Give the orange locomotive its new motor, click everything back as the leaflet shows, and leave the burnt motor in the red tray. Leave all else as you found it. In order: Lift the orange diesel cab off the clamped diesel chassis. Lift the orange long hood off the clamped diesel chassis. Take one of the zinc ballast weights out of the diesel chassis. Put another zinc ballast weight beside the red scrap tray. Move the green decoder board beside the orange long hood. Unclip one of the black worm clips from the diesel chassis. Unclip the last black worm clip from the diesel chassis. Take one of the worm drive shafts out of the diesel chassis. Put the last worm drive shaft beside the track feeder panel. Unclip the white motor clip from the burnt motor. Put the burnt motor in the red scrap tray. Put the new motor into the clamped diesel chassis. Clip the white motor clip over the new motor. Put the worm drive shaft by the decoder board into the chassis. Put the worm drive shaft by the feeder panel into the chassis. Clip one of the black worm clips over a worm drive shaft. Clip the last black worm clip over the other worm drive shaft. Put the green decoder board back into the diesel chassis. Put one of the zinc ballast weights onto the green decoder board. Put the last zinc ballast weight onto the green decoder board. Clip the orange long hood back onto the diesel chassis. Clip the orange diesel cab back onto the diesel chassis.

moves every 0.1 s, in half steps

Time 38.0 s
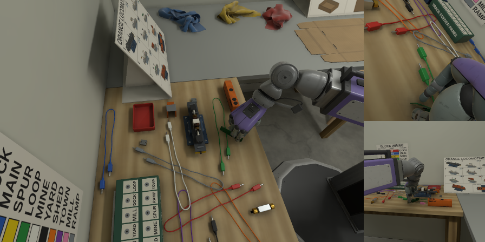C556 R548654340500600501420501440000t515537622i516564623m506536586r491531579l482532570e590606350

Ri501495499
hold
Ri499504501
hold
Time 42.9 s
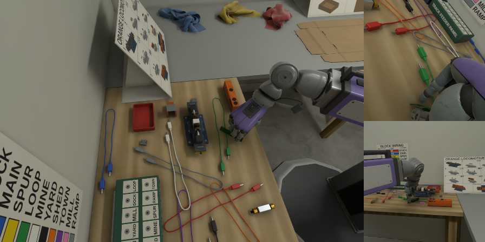C556 R548654340500600501420501440000t515537622i516563622m506536586r491531579l482532570e590606350

hold
Ri501496499
hold
hold
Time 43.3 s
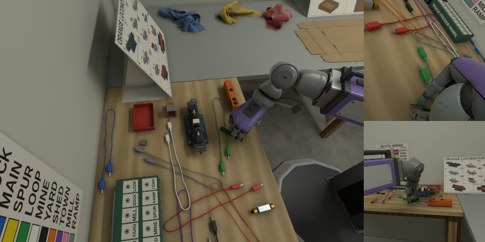C556 R548654340500600501420501440000t515537622i517557621m506536586r491531579l482532570e590606350

Ri499506501
hold
Ri499506501
Rt500502499i499506501
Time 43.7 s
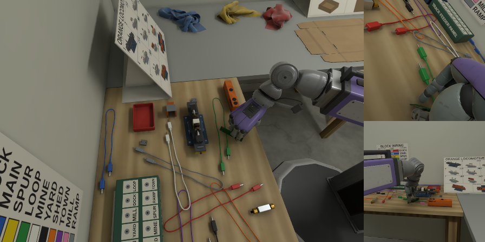C556 R548654340500600501420501440000t515537622i516563622m506536586r491531579l482532570e590606350

Rt501506498i500501500m500500499r500500498l501500500
Rt500501500i499504501m500500501r500500499l500501501
Rt500503501i500499500
Rt499502501m500500501
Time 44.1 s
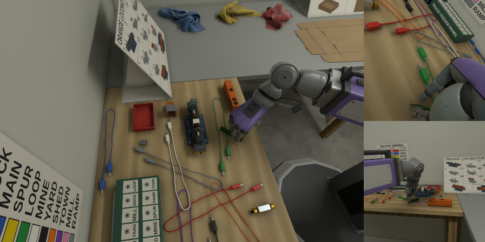C556 R548654340500600501420501440000t516539622i515567623m506536587r491531578l482532570e590606350

Rt499504500i500496499l500500501
Rt500505499i501495499
Ri500498500
Ri500502500
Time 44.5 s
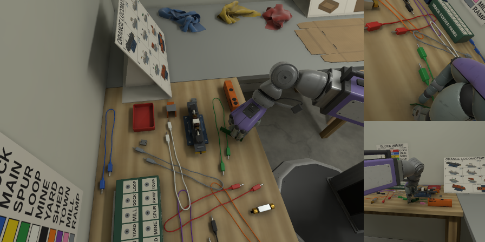C556 R548654340500600501420501440000t516541622i516562622m506537587r491531578l481532570e590606350

hold
Ri500499500
Ri500496499
Ri500495499
Rt499500499
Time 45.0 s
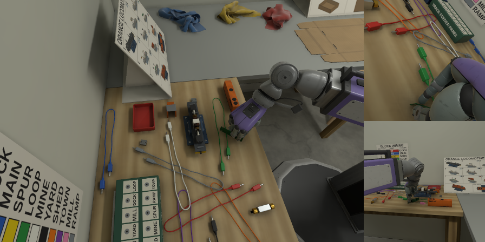C556 R548654340500600501420501440000t516541622i516560622m506537587r491531578l481532570e590606350

Ri499503501
Ri499503501
Rt499500500i500499500
Ri501496499
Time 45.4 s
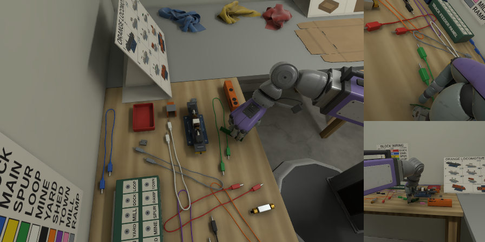C556 R548654340500600501420501440000t515539622i516561622m506537587r491531578l481532570e590606350

Ri501496499
Ri501497500
Ri499505501
hold
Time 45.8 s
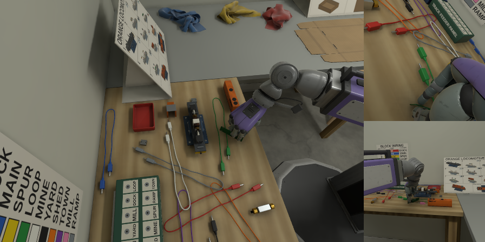C556 R548654340500600501420501440000t515539622i516560622m506537587r491531578l481532570e590606350

Ri499501500
R500496500i501496499
R500492500i501496499
R502488500i500499500
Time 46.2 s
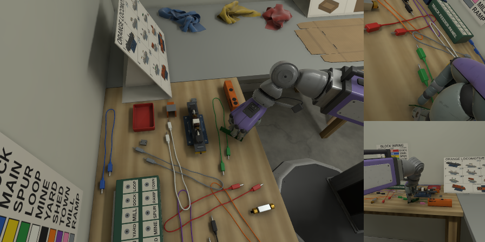C556 R547654340500600501420501440000t515539622i517558621m506537587r491531578l481532570e590605350

R502486500i499506501
R500482500i499505501
R500478500i500501500
R500480500i501496499
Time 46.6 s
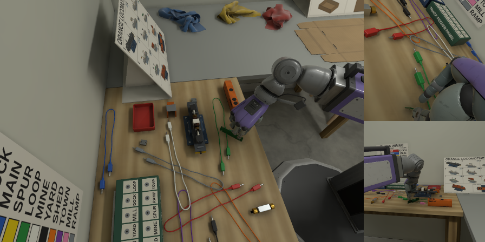C556 R547650340500600501420501440000t515539623i516562622m506537587r491531578l481532570e590602350

R502486502i500497499
Ri499503501
Ri499505501
R500498500
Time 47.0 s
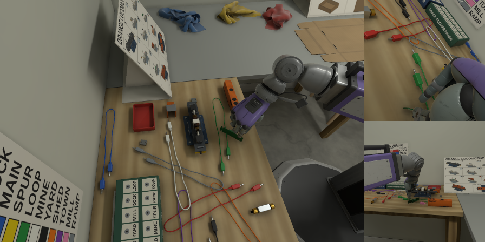C556 R548649340500600501420501440000t515539622i516563622m506537587r491531578l481532570e591601350

Ri500499500
Ri501496499
Ri501495499
hold
Ri499504501
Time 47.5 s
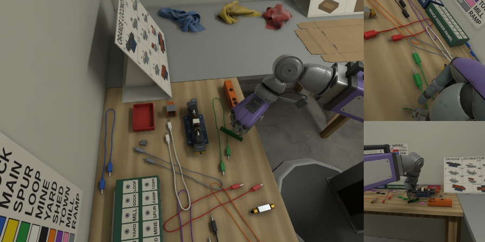C556 R548649340500600501420501440000t515539622i516559622m506537587r491531578l481532570e590601350

hold
Ri499503501
Ri500498500
Ri501496499
Ri501495499
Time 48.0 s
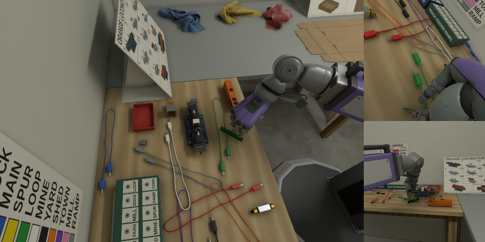C556 R548649340500600501420501440000t515539622i516560622m506537587r491531578l481532570e590601350

hold
Ri499504501
hold
Ri500503501
Ri501497499
hold
